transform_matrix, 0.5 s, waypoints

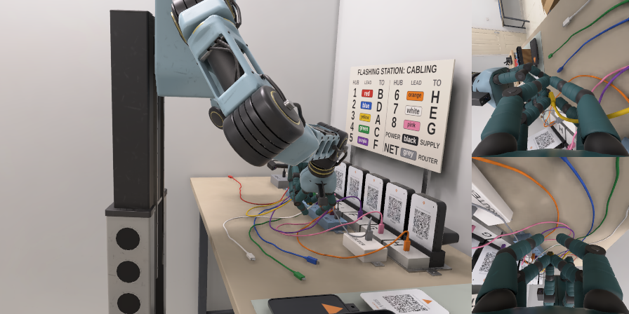R 334 -27 114, 0 57 -82, -100 0 0, 17, tips 19 -17 131, 19 16 131, -19 6 129, -19 -7 128. L 316 17 126, -2 -86 -51, -1 51 -86, 0, tips 19 5 131, 19 -7 131, -19 -6 131, -19 15 131. Base. Camera 148 -995 407, -1 98 -18, 100 2 3
right matrix: 0.001 -1.000 0.000 0.334 -0.819 0.000 0.574 -0.027 -0.574 0.000 -0.819 0.114; gripper: 0.017; thumb: 0.019 -0.017 0.131; index: 0.019 0.016 0.131; middle: -0.019 0.006 0.129; ring: -0.019 -0.007 0.128
left matrix: -1.000 -0.015 -0.022 0.316 0.011 0.505 -0.863 0.017 0.023 -0.863 -0.505 0.126; gripper: 0.000; thumb: 0.019 0.005 0.131; index: 0.019 -0.007 0.131; middle: -0.019 -0.006 0.131; ring: -0.019 0.015 0.131
base: 0.000 0.000 0.000

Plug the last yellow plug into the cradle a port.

right matrix: 0.000 -1.000 0.000 0.334 -0.819 0.000 0.574 -0.026 -0.574 0.000 -0.819 0.115; thumb: 0.019 -0.016 0.132; index: 0.019 0.016 0.132; middle: -0.019 -0.009 0.121; ring: -0.019 0.008 0.120
left matrix: -1.000 -0.014 -0.022 0.316 0.012 0.505 -0.863 0.014 0.023 -0.863 -0.505 0.127; gripper: 0.001; thumb: 0.019 0.003 0.130; index: 0.019 -0.003 0.129; middle: -0.019 -0.003 0.129; ring: -0.019 0.012 0.130
base: 0.001 0.000 0.001
